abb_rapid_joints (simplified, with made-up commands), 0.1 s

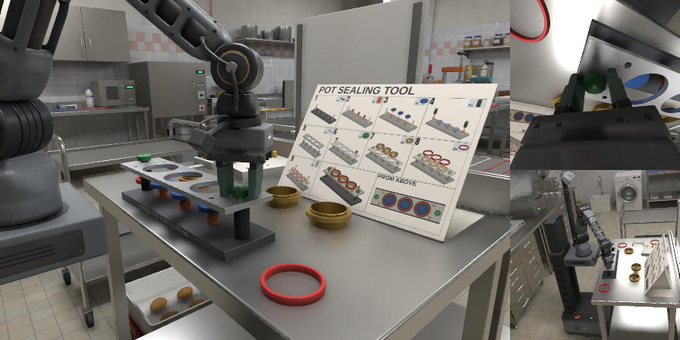R joints 48 20 110 0 50 98, 343 -313 105, 0 0 -100, -55 83 0, 38. Torso joints 519. Base. Camera 24 -754 273, 60 76 -24, 78 -62 -1
MoveAbsJ [48.0,20.4,110.1,0.2,49.7,98.4], v10, fine, tool0;
g_MoveTo 37.7;
Set_torso [519.2];
Set_base [0.0,0.0,0.0];

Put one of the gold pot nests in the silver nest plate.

MoveAbsJ [48.0,19.3,109.5,0.2,51.4,98.3], v50, fine, tool0;
